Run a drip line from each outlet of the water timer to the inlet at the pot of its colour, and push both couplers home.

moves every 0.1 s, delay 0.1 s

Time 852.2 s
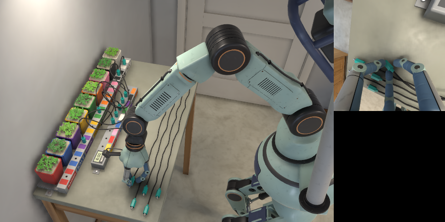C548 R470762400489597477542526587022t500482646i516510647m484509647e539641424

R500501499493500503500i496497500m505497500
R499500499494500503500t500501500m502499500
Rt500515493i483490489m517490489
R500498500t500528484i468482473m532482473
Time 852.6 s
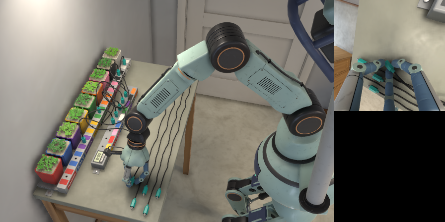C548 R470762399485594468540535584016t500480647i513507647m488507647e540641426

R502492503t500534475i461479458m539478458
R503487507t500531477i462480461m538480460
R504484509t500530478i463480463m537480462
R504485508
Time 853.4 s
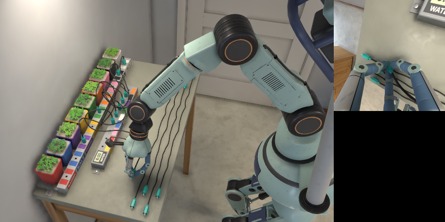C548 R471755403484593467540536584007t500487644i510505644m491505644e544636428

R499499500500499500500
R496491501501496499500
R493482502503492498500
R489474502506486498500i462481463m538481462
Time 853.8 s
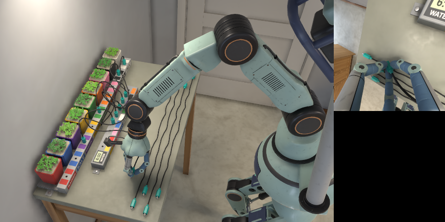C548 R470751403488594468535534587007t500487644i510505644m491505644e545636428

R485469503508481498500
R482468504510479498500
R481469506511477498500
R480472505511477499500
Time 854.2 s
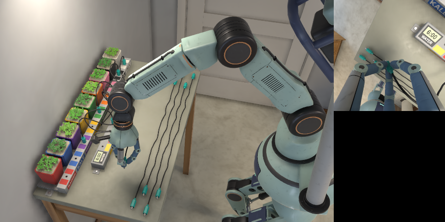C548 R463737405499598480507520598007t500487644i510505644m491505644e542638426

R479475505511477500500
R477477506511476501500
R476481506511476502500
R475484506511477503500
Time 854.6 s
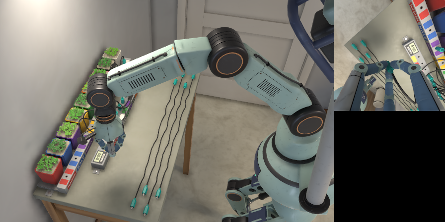C548 R454727408502600497472504596007t500487644i510505644m491505644e537644422

R474486507510477504500
R473489507509477505500
R472493508509476506500
R471497508509476507500
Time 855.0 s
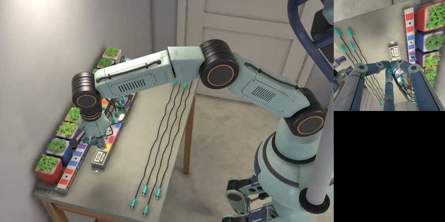C548 R442722412493599510441488579007t500487644i510505644m491505644e532651419

R471500509509477508500
R471504509508477509500
R471509509507476509500i462482462m538481461
R472517509505476510500
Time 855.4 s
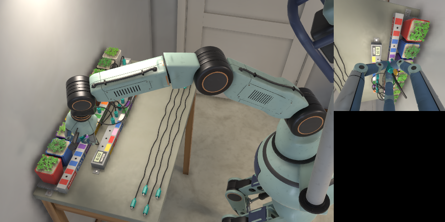C548 R430723415479596516421473556007t500487644i510505644m491505644e529654418

R475525509504477510500
R482530507504480509500
R488531504502484508500
R494527502501490505500
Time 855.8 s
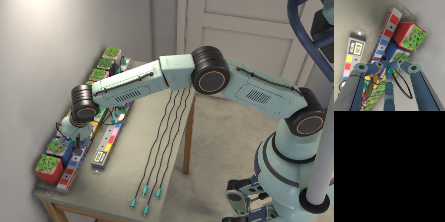C548 R420736419460591512412458524007t500487644i510505644m491505644e528656421

R498520501
R499511500
R500504500
hold
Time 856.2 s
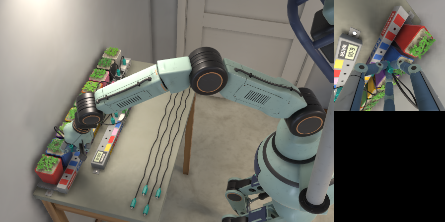C548 R419741419458590511412457521007t500487644i510505644m491505644e527658422

Rt500528480i461482462m539481460
R500500500
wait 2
R500510500
R501519500
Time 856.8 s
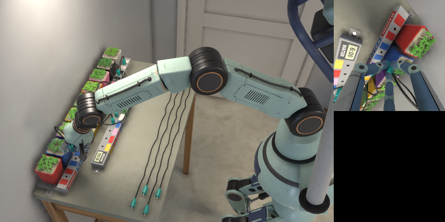C548 R419742419458590511412457521007t500487644i510505644m491505644e527658422

R501522500
R500519500
R500516500t500530479i463479463m537479462
R500513500
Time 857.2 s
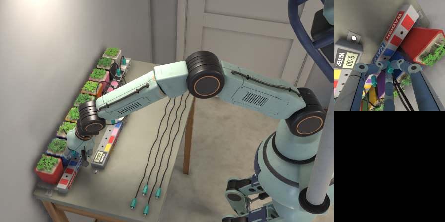C548 R419751419458590511412457521007t500487644i510505644m491505644e525661421

R500513500
R500518500
R500523500
R500526500
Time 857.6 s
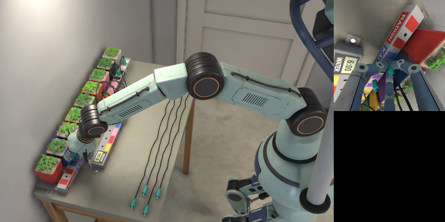C548 R419753419457590511413456521007t500489643i510506644m491506644e525662421

R499524501500500499500
R498519501t500525483i463477462
R498512501
R498506501
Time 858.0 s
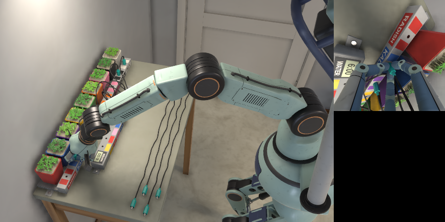C548 R420755419457589511413455521006t500491641i510508645m491508645e525662421

R498503501
R499501500
R499500500
hold
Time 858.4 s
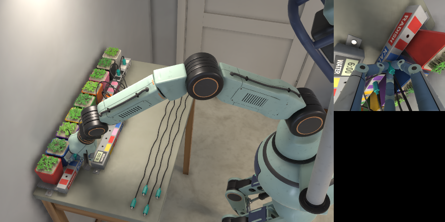C548 R420754419458590511412457521006t500490642i510506645m491507645e525662421

hold
R499501500t500523483i466479466m534479466
Rt500510494i481488485m519488485
R499500500t500493502i502501499m497500499
R499499500t500487504i510506502m489505502
R499498500t500485505i512507502m488506502
R500496500t500485505m488507502
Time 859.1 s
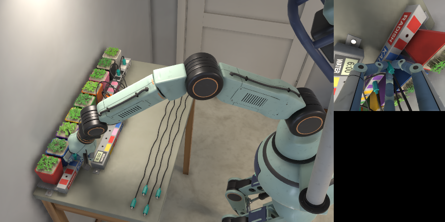C548 R419754419458590511413456521018t500485643i515509645m485508645e525662421

R501492500t500486504i504502501m492505501
R502487500t500488503m499501500
R502481500t500497501i499499500m502499500
R502477500t500504499
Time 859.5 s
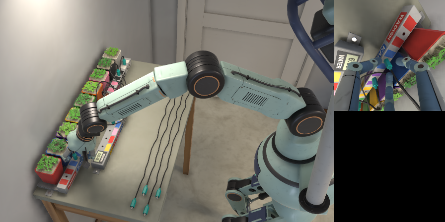C548 R420749419458590511412457521039t500470648i522513647m476513647e526659422

R504469503500504500500t500506499m502499500
R506463508500509500500
R510462515500516500500
R513468520500523499500t500501500
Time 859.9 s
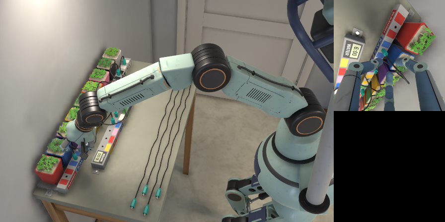C548 R422735421459590515415456529033t500475647i521512647m479512647e531652422

R516475524500526499500
R518482526500526499500
R519488527500527499500
R518493527500526500500
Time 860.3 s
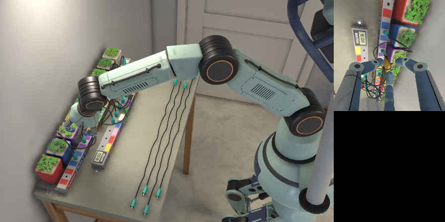C548 R430725432468591528432458559033t500476647i521512647m479512647e534648424

R518497528500526500500
R518500528500526499500
R518504529500527499500
R518509528499526500500
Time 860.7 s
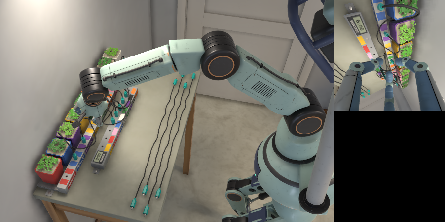C548 R437724443480591537456458579033t500476647i521512647m479512647e534647426

R519515528499526500500
R518520527500526500500
R514525522500523500500
R509528515500519500500
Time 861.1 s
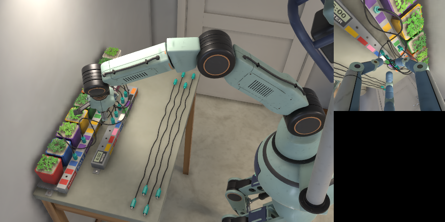C548 R445730455495591541490459591033t500476647i521512647m479512647e532650430

R505525508500511500500
R502519503
R501510500
R501504500500500499500
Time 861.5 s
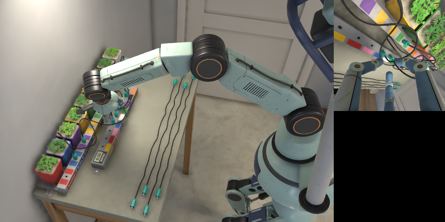C548 R448740460502591541506459591033t500476647i521512647m479512647e529655432

R500501500
hold
Ri498499499
hold
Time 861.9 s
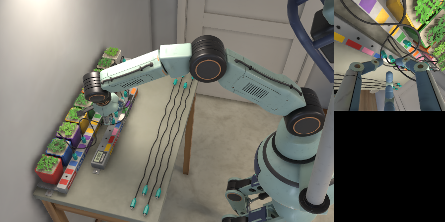C548 R448741460503591541506459591033t500476647i521513647m479512647e528655432

Ri498498499
hold
R500501500499499500500t500506500i496496500m504498500
R500502500497497500500i496497500
R500503501495494499500i496497500m504498500
R500504501493490499500i498498499m502499499
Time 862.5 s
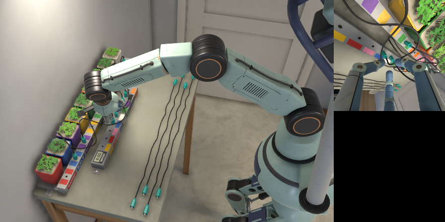C548 R448742460502593537501463593025t500481647i519511647m482510647e529655433

R501505501491488498500t500501499i498498499m502499499
R501505501489487498500t500500499i497498500m501499500
R500506501489487498500t500499500i497498500
R500507501490487498500t500499501
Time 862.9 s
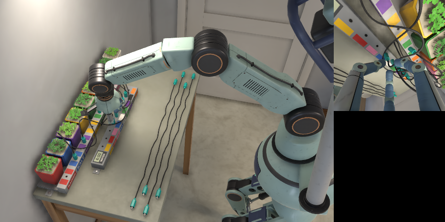C548 R448744460498597524483476596022t500482646i517511647m484509646e530653437

R500509502490487498500i497497499
R500509501490487498500
R500509502490488498500
R500508501492490498500i498497499
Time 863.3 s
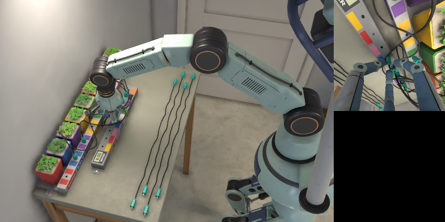C548 R448747460498599511466489593022t500481647i516510647m484509646e530654440

R501506501494493499500i498497499
R500503500497496500500i501500500
R500501500i501501500
hold
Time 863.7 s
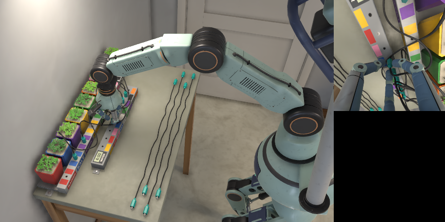C548 R448749460498600503457496590021t500481647i515508646m484509646e529656443

Ri501501500
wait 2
Rt500506499i496498500m504498500
R500500501
Rt500505500i496498500m504498500
R501500500t500504500i496498500m504498500
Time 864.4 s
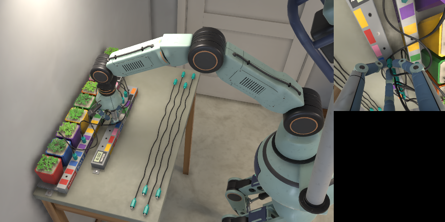C548 R448749460498600503457496590015t500486646i514508647m486508647e529656443

Rt500508496i489494494m511494494
R500501499t500502500i498499500m503499500
R500504499t500510495i487492492m514492492
R501507499t500517489i476487481m525486481
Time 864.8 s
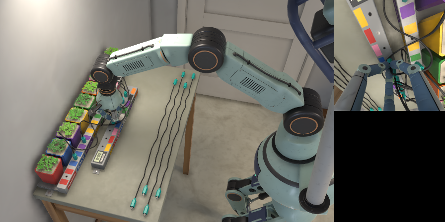C548 R448750460498600504457496590004t500492645i509505646m490505646e529656443

R501510498t500516490i476487483m524487483
R501513498i477488483m523488483
R501516497t500513492i478488484m522488484
R501519497i479488485m522489485
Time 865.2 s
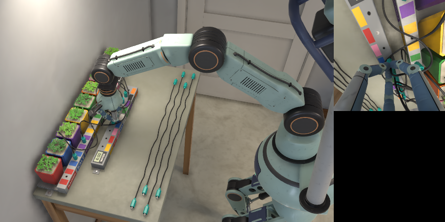C548 R448750460497600504457495590002t500494644i509505645m491504645e529656443

R501519497
R501518497t500514492i477487484m524488484
R500513498t500515491i476486482m525487482
R500507499i475486482
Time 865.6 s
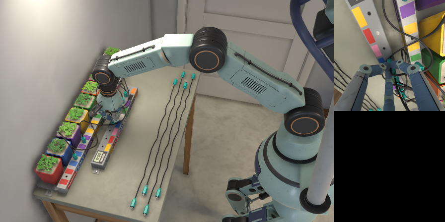C548 R448750460497600505457494590002t500494644i509505645m491504645e529656442

R500504499i476486482
R500501499i477487483m524487483
R500500499t500514492i478487484m523488484
Rt500513492i479488485m522489485
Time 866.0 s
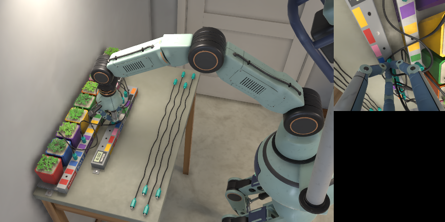C548 R448750460498600504457495590002t500494644i509505645m491504645e529656443

Rt500511493i480489486m520490486
Rt500510494i482490488m518491488
Rt500508495i484491490m517492490
Rt500507496i485492491m516492491
Ri486492491m515493491
Rt500502498i491495494m510495494
Rt500493501i501500498m500501498
R500500499500504500500t500487502i508504500m493505500
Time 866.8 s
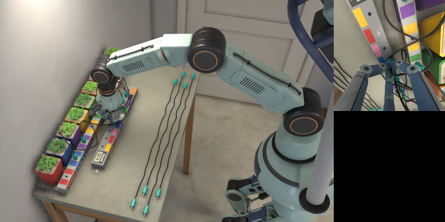C548 R448750460498600504457496590002t500494644i509505646m491504646e529656443

R500500500500509500500t500487502i509506501m492506501
R500499500501513500500m492505502
R500500500502515500500t500497501i503502501m497502501
R500500500502516500500
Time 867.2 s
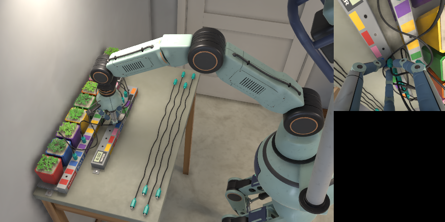C548 R448750460499600505471495596024t500480646i517510646m483510646e529657442

R500500500502516500500
R500500500502517501500
R500501499502516501500
R500504499502514500500
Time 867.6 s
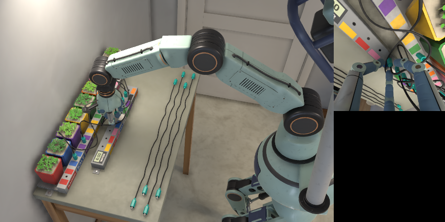C548 R448750460500600508496492600025t500480647i517510646m483510646e529657441

R499507500502512500500
R499508501501510500500
R500506500501508500500
R500504500
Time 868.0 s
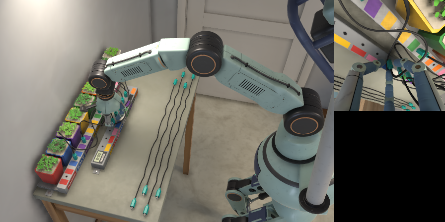C548 R448752460501600510511490599025t500480647i517510646m483510646e528659441

hold
R500500500500500500500
hold
hold
hold
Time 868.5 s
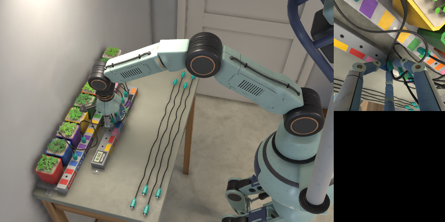C548 R448753460502599510515489598025t500480647i517510646m483510646e527659441

R500501501500503500500t500506500i492495500m504498500
R500501501500506500500
R500501501500507500500t500506500i496498500m504498500
R499501500500506500500t500505500m504498500
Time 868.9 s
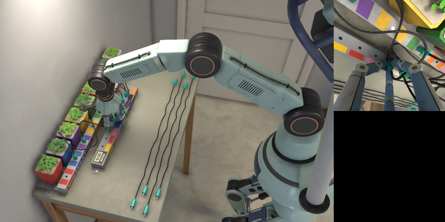C548 R448753460502599510522489597014t500485647i513507647m486508647e527660441

R500500500500504500500m504498500
R500500500t500505498i493496497m506497497
Rt500514492i481489489m517490489
R500499500t500521487i473485481m525485482
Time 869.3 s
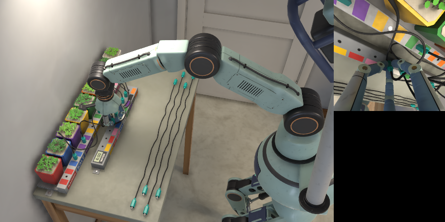C548 R448753460503599510525489596009t500489646i511506646m489507646e527660441

R500495500t500519489i475486483m523487484
R500491500t500519489i475486482m523487483
R500487500t500520487i473485480m525486481
R500485500t500522487i472484479m526485480
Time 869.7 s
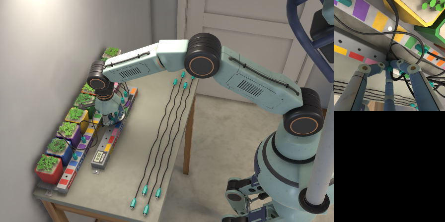C548 R448751460503599510525489596007t500490646i510506646m489506646e527659441

R501488500t500521487i473485479
R500492500m525485481
R500495500i474485480m525486481
hold
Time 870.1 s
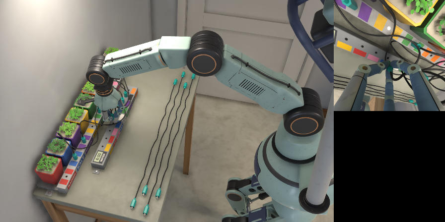C548 R448747460503599510525489596007t500490646i510506646m489506646e528658441

hold
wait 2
R500504499502505500500
R500508498503510500500
R500510497503509500500
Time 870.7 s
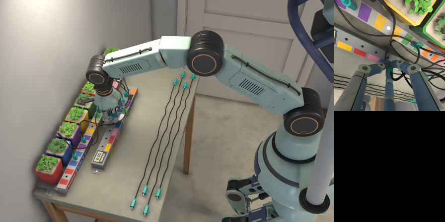C548 R448747460503599511528489595007t500490646i510506646m489506646e528658441

R500508497503506501500
R501505495502504501500
R501502494
R500500498
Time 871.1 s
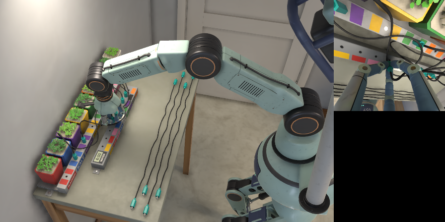C548 R448751459504599515538485591007t500490646i510506646m489506646e527659439

R499499504
R499501506
R499503504
R500505502
